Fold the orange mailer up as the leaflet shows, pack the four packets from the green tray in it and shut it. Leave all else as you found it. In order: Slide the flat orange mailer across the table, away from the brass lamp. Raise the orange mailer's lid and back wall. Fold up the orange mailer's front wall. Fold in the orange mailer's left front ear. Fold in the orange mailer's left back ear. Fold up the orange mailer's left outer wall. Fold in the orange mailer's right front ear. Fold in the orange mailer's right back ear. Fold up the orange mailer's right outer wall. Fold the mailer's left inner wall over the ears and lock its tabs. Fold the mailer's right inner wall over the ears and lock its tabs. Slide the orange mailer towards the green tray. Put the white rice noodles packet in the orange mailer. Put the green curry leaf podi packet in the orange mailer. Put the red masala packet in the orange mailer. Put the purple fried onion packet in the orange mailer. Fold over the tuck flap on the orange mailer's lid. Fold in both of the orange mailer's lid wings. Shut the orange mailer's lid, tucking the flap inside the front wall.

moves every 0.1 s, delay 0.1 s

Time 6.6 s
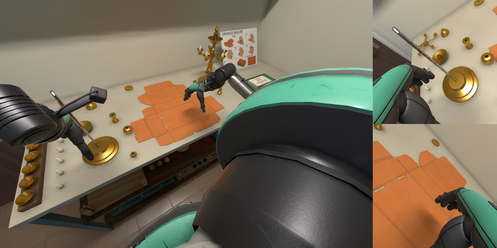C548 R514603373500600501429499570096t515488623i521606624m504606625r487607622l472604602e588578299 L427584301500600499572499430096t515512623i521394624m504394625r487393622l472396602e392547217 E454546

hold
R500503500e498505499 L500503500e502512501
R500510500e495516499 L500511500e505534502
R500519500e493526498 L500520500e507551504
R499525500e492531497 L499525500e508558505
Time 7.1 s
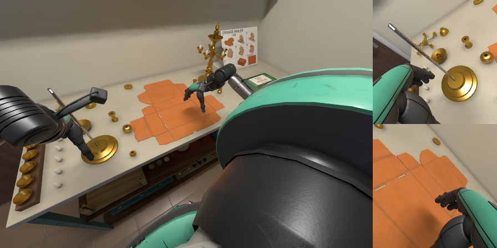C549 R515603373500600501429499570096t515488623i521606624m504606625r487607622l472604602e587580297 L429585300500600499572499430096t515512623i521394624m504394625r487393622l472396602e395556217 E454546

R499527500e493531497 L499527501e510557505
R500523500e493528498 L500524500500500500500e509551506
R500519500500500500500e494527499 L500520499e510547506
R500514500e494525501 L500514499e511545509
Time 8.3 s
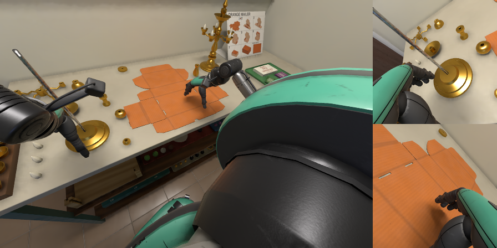C551 R519600368500600500429500570096t515488623i521606624m504606625r487607622l472604602e587582292 L433582296500600499571499430096t515512623i521394624m504394625r487393622l472396602e407573218 E454546

B496486493
B495479490
B493473487
B492468485
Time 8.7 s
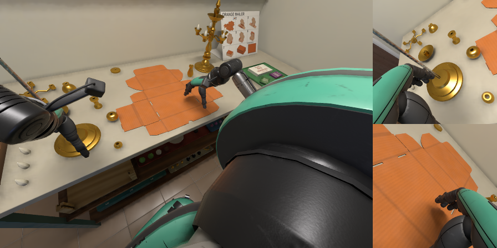C551 R519600368500600500429500570096t515488623i521606624m504606625r487607622l472604602e587582292 L433582296501600499571499430096t515512623i521394624m504394625r487393622l472396602e407573218 E454546

B491463483
B489459480
B488456478
B487453477
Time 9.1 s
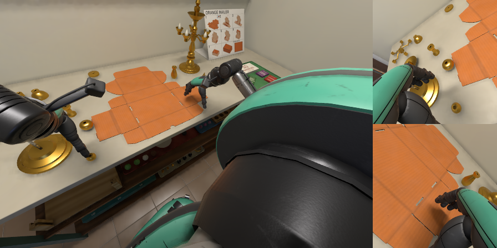C551 R519600368500600500429500570096t515488623i521606624m504606625r487607622l472604602e587582292 L433582296501600499571499430096t515512623i521394624m504394625r487393622l472396602e407573218 E454546

B487451477
B487451476
B487452476
B487453477
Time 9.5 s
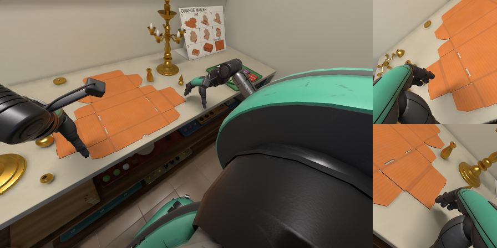C551 R519601368500600500429500570096t515488623i521606624m504606625r487607622l472604602e584582291 L433582296500600499571499430096t515512623i521394624m504394625r487393622l472396602e404573215 E454546

B488455479
B489459480
B490463482
B492467484
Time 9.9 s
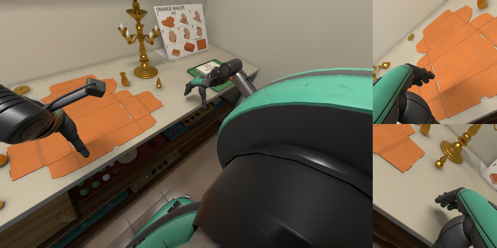C551 R519601368500600500429500570096t515488623i521606624m504606625r487607622l472604602e587582291 L433582296500600499571499430096t515512623i521394624m504394625r487393622l472396602e406573217 E454546

B494473487
B495479490
B496485493
B498492496
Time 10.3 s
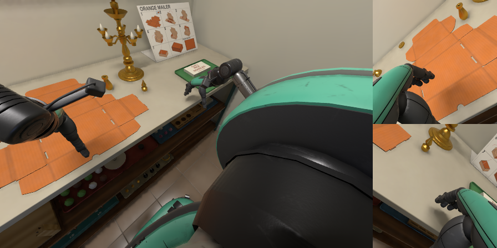C551 R519601368500600500429500570096t515488623i521606624m504606625r487607622l472604602e587582291 L433582296500600499571499430096t515512623i521394624m504394625r487393622l472396602e406573217 E454546

hold
hold
hold
hold
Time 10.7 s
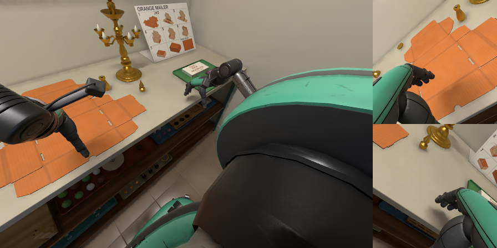C551 R519600368500600500429500570096t515488623i521606624m504606625r487607622l472604602e588582292 L433582296500600499571499430096t515512623i521394624m504394625r487393622l472396602e407573218 E454546

hold
E508498
E530493
E562485
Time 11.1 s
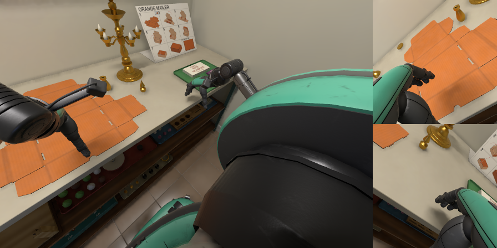C551 R528601366500600500434500575096t515488623i521606624m504606625r487607622l472604602e591583285 L437582300500600499567499425096t515512623i521394624m504394625r487393622l472396602e406573224 E458545

E596477
E621471
E633469
E629469
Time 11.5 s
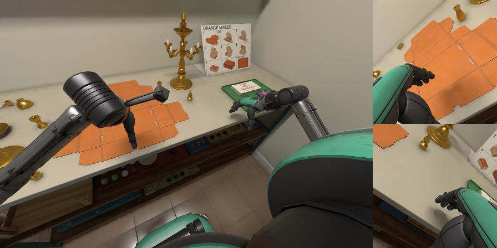C547 R583602340500600500471500596096t515488623i521606624m504606625r487607622l472604602e606584240 L472583318500600499529499404096t515512623i521394624m504394625r487393622l472396602e412575261 E483539

E610474
E578481
hold
hold
